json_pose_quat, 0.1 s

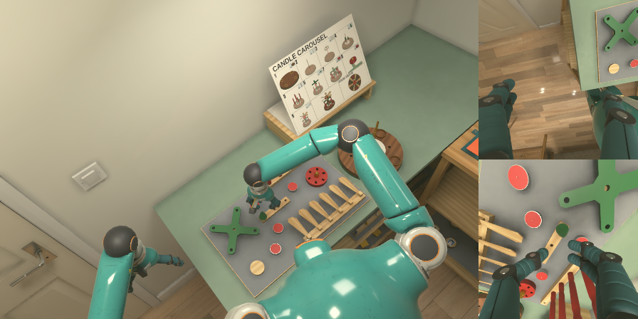R 427 32 114, 6 -7 -100, 67 74 -1, 29, tips 0 -24 145, 12 23 147, -12 22 146. L 270 419 313, 1 1 -100, 0 -100 -1, 126, tips 0 75 145, 12 -74 147, -12 -74 147. Base. Camera -160 193 1286, 56 -11 -82, -38 -92 -14
{"right": {"position": [0.427, 0.032, 0.114], "rotation": [0.041, 0.359, 0.932, -0.021], "gripper": 0.029, "thumb": [0.000, -0.024, 0.145], "index": [0.012, 0.023, 0.147], "middle": [-0.012, 0.022, 0.146]}, "left": {"position": [0.270, 0.419, 0.313], "rotation": [0.004, -1.000, 0.000, -0.003], "gripper": 0.126, "thumb": [0.000, 0.075, 0.145], "index": [0.012, -0.074, 0.147], "middle": [-0.012, -0.074, 0.147]}, "base": [0.000, 0.000, 0.000]}

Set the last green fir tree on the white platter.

{"right": {"position": [0.424, 0.046, 0.100], "rotation": [0.041, 0.337, 0.941, -0.019], "gripper": 0.030, "thumb": [0.000, -0.024, 0.146], "index": [0.012, 0.024, 0.147]}, "left": {"position": [0.270, 0.418, 0.314]}}
